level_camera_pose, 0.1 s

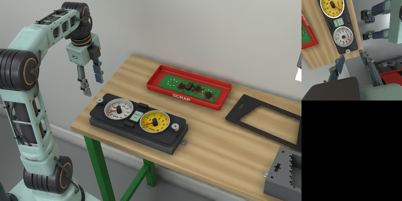R -288 1012 1116, 0 100 0, -50 0 -86, 59. Base. Camera 1163, -6 70 71, 100 9 0
R428753529500600500450500414059 B500500500

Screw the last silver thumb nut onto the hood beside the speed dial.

R427748523500600500464500407080
